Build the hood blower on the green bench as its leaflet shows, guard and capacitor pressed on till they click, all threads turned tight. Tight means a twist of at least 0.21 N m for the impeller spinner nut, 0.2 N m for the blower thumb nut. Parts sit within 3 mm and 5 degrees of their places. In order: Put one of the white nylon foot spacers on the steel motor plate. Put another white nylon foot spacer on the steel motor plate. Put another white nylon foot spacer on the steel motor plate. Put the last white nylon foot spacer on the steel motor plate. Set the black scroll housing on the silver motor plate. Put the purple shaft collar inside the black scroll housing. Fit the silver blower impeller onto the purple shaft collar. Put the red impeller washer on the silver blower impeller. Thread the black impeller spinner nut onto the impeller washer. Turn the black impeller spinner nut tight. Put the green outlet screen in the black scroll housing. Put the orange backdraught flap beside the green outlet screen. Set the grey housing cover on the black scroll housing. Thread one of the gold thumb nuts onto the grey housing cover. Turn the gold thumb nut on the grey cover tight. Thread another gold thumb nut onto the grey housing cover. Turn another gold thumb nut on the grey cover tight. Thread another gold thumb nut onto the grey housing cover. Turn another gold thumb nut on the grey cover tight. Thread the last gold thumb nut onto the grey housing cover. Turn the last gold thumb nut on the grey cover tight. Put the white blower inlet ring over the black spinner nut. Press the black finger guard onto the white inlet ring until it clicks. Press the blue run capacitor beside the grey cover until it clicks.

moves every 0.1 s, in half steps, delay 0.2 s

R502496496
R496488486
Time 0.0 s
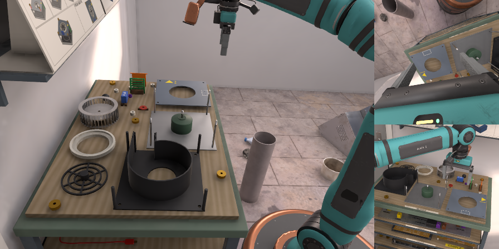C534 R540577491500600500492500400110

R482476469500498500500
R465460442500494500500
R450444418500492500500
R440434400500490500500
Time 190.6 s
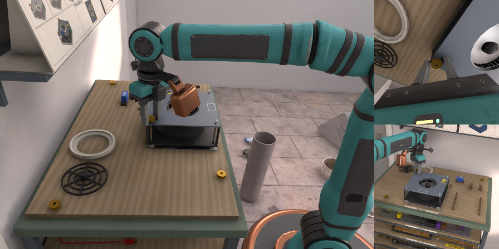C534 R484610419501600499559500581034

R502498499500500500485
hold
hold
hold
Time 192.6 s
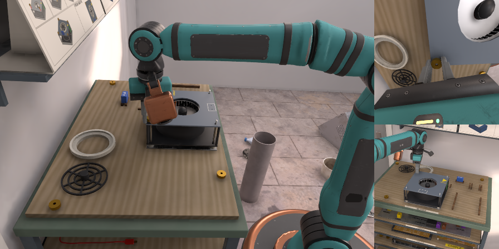C534 R484610419501600499599499512023

R502498499502632499500
R502498499500632500500
R502498499500632500500
R502498499502632499500
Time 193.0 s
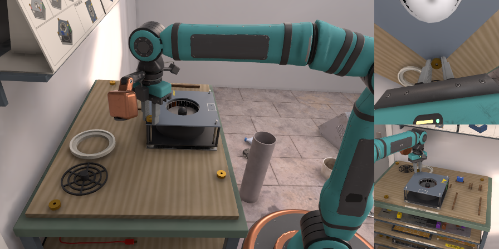C534 R484610419501600499577499437023

R502498499502632499500
R502498499502632499500
R502498499502630499500
R502498499502630499500
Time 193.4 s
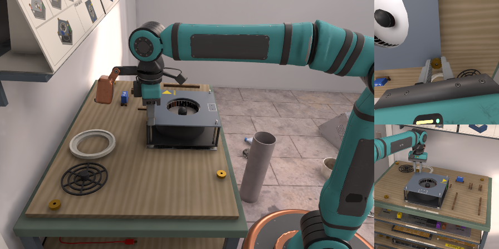C534 R484610419500600499508499400023

R502498499502632499500
R502498499502632499500
R503498498501632497500
R503498498501632497500
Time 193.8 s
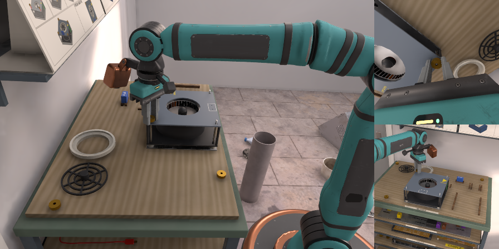C534 R484610420500600499433499426023

R503498498501632497500
R502498499501632497500
R502500499501630497500
R502500499501626497500
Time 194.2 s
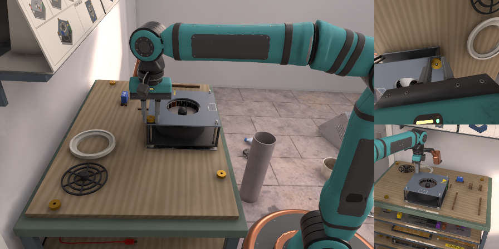C534 R484610420500600499400500497023

R502500499501602497500
R502500499499574498500
R502498499499552498500
R502500499499544498500
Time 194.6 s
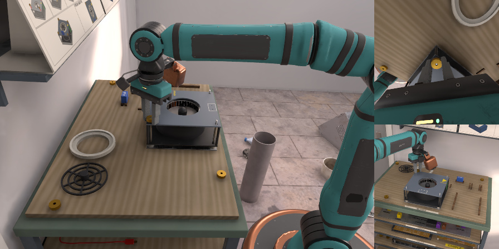C534 R484610420500600500422500563023

R502500499499544498500
R502500499499548498500
R502500499499574498500
R502500499499596498500
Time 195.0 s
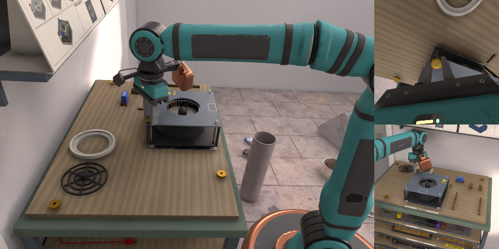C534 R484610420500600500443500582023

R502500499499578498500
R502500499499542498500
hold
hold
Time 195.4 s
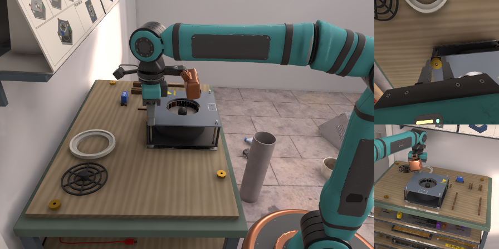C534 R484610419500600500487500599023

hold
R502500499499500498511
hold
hold
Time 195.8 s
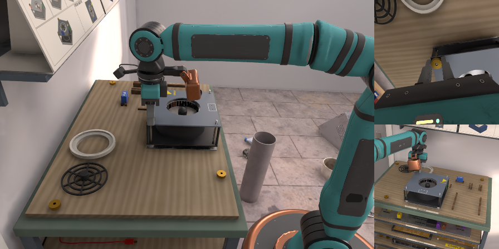C534 R484610419500600500489500599024

hold
hold
hold
R503500501500454500500
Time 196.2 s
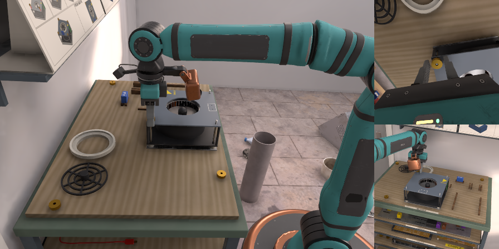C534 R484610419501600499490501599034

R503500501498408501500
R502500499498374501500
R502500499498368501500
R501500497501368502500
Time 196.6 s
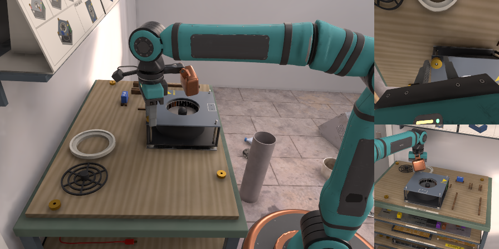C534 R484610420501600499459501591034

R502500499499368503500
R501500497499368503500
R502500499498368501500
R501500497498368501500
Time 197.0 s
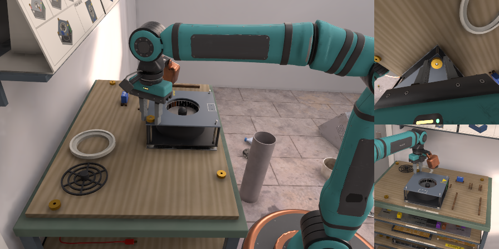C534 R484610420501600500406501533034

R502500499498368501500
R500500500499368503500
R501500502499368503500
R503500501499368503500
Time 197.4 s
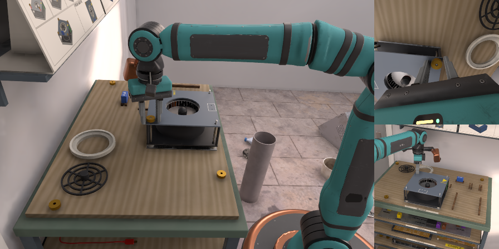C534 R484610419501600499411501454034

R503500501499368503500
R502500499498368501500
R500500500498368501500
R500500500498368501500
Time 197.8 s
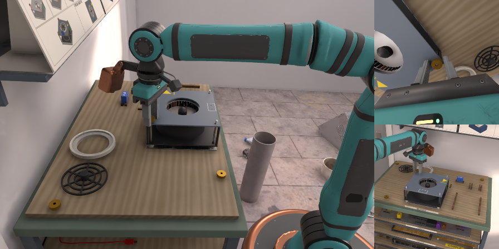C534 R484610419501600500472500404034

R500500500498368501500
R502500499498368501500
R499500498498370501500
R501500497498370501500
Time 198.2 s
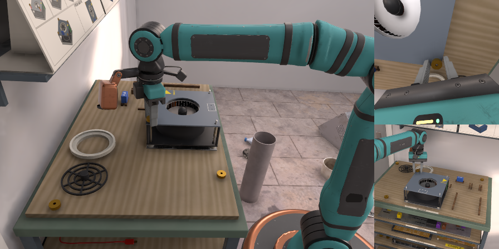C534 R484610420501600500550500413034

R501500497498368501500
R502500499497368499500
R501500497497368499500
R501500497497368499500
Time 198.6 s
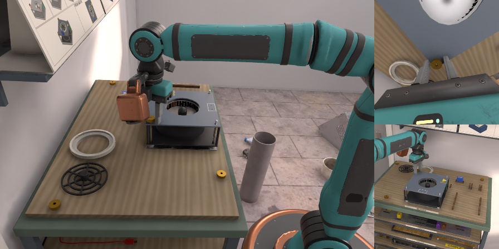C534 R484610420500600500597500476034

R502500499498368501500
R503500501498368501500
R501500502499376503500
R501500502501414502485
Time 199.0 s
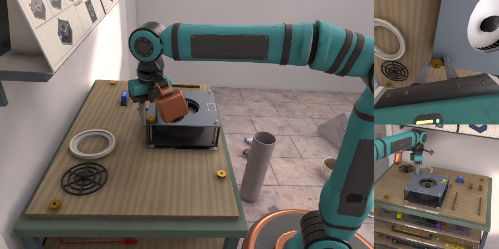C534 R484610419501600499584500554034

R501500502501456502500
R500500500
R500500500500498500500
hold
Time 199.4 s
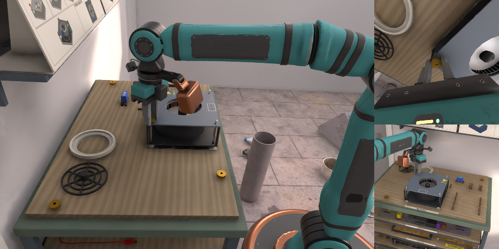C534 R484610419500600499550500587024

R500500500500502500493
R500500500500502500504
hold
hold
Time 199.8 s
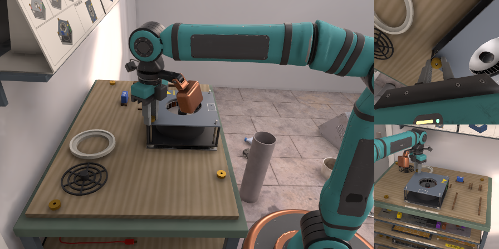C534 R484610419501600499549500587023

hold
hold
R502500499500546500500
R502500499500590500500
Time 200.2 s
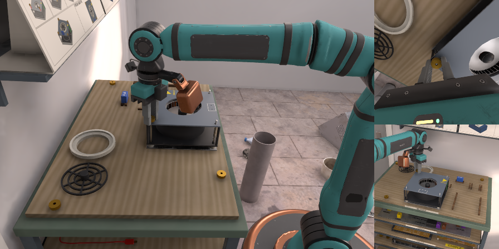C534 R484610419501600499549500587023

R502500499500624500500
R503500501500632500500
R503500501500634500500
R503500501502634499500
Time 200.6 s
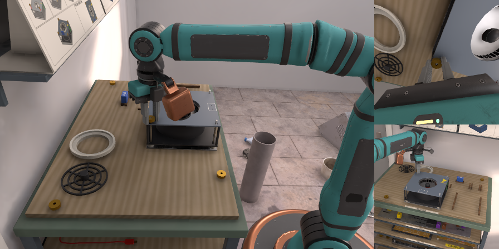C534 R484610419501600499586500552023

R503500501502634499500
R503500501502636499500
R503500501499636498500
R503500501499636498500
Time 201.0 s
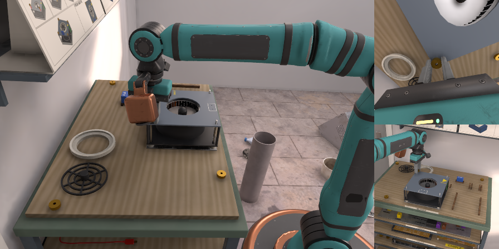C534 R484610419500600500597500474023

R503500501499634498500
R504500500501630497500
R504500500501604497500
R504500500501576497500
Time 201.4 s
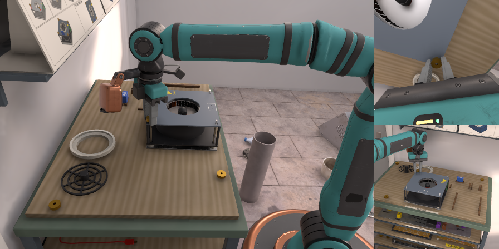C534 R483610419500600499547499412023

R504500500502554499500
R504500500502548499500
R504500500502546499500
R504500500502550499500
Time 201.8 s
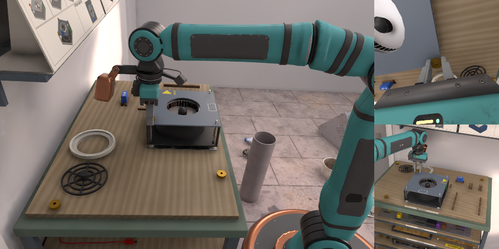C534 R483610419500600499503499400023

R504502500501576497500
R504502500501604497500
R504502500501626497500
R504502500501632497500
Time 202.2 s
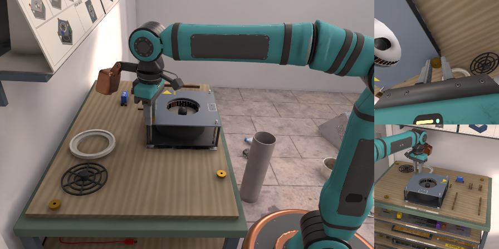C534 R483610420500600499467499405023

R505502497501634497500
R505502497501634497500
R505502497501634497500
R503502498501630497500
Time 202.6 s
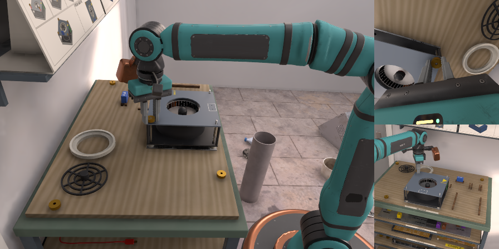C534 R483610420500600499410500456023

R503502498501606497500
R502502496499576498500
R502502496499554498500
R502502496499548498500
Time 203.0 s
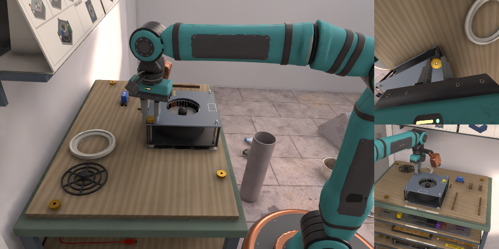C534 R484610420500600500403500526023

R502502496499546498500
R502502496499550498500
R501502497499576498500
R501502497499604498500
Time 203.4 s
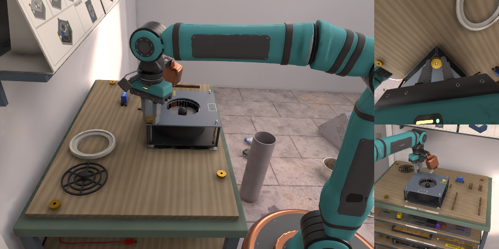C534 R484610420500600500415500552023

R501502497499626498500
R501502497499626498500
R501502497499590498500
R501502497499546498500
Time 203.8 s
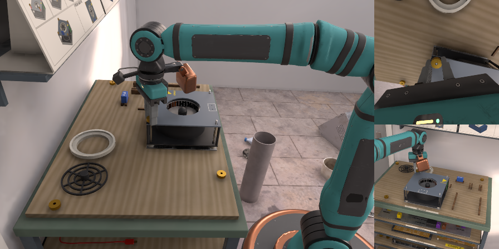C534 R484610420500600500460500592023

hold
hold
hold
R502502499499502498511
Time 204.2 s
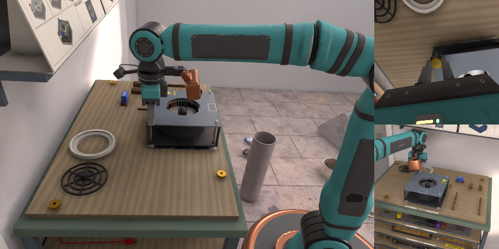C534 R484610420500600500488500599023

hold
hold
hold
hold
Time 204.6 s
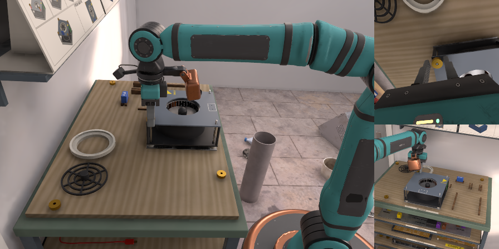C534 R484610419501600500488500599034

R501502502
hold
hold
R501502502498456501500
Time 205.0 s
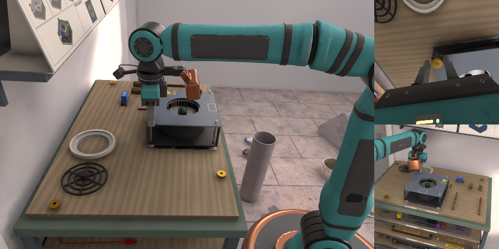C534 R484610419501600500488501599034

R501502502498412501500
R503502501498378501500
R501502497498370501500
R501502497499368503500
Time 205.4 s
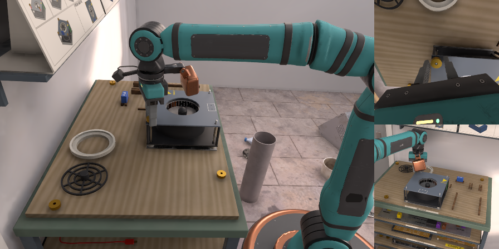C534 R484610420501600499458501591034

R498502497499368503500
R501502497498368501500
R500502496498368501500
R501502497498368501500
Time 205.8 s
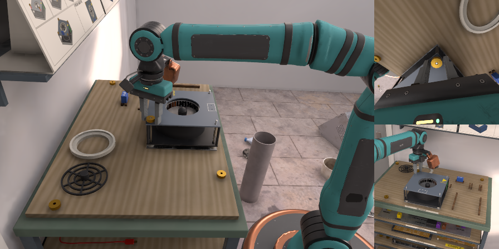C534 R484610420501600500406501533034

R501502497498368501500
R500502500498368501500
R500502500498368504500
R501502502498368504500
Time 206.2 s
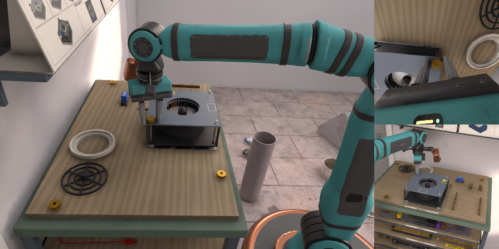C534 R484610419502600500411501455035

R501502502498368504500
R501502502498368501500
R500502500498368501500
R500502500498366501500
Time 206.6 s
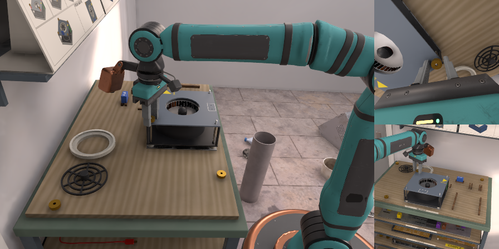C534 R484610419501600500471500404034

R499502498497366502500
R499502498497368502500
R499502498497368502500
R499502498498368501500
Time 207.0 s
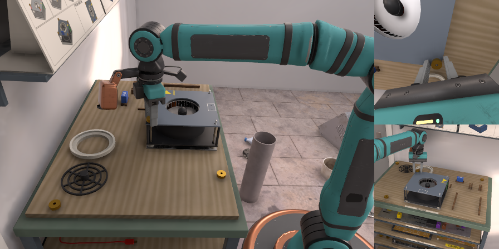C534 R484610420501600500550500413034

R501502497498368501500
R501502497498368501500
R502502496497368499500
R501502497497368499500
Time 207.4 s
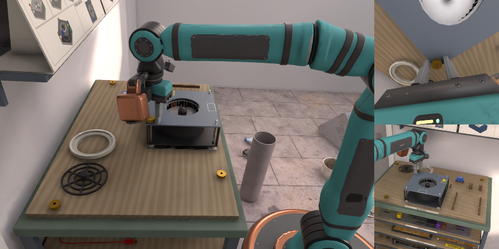C534 R484610420500600500597500475034

R502502499498368501500
R501502502498368501500
R500502504501374502485
R499502503501412502500
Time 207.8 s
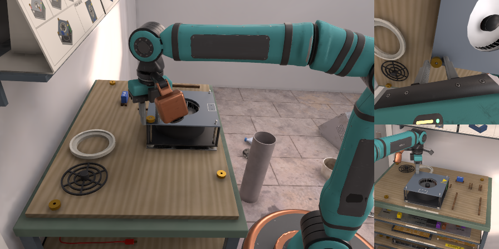C534 R484610419501600499585500553034

hold
R500502500500488500500
R500502500500498500494
hold
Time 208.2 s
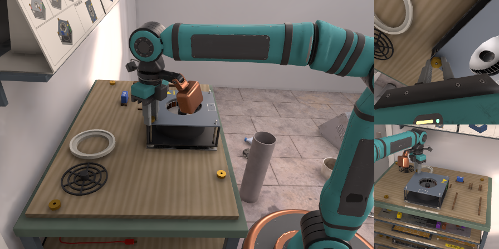C534 R484610419501600499550500587023

hold
R499502503500544500500
R499502503500588500500
R499502503500620500500
R501502502502628499500
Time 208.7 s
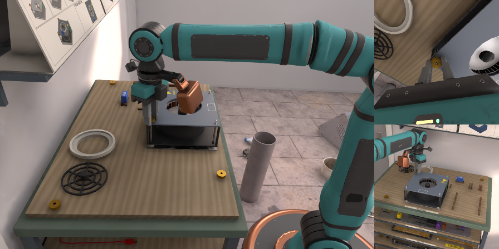C534 R484610419501600499554500584023

R501502502502628499500
R501502502502624499500
R502502503502600499500
R502502503502574499500
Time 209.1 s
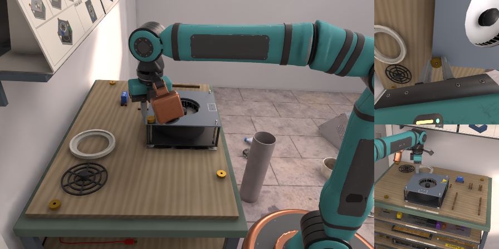C534 R484610419501600499596500527023

R504502502502554499500
R504502502502548499500
R504502502502546499500
R503498501500492500500
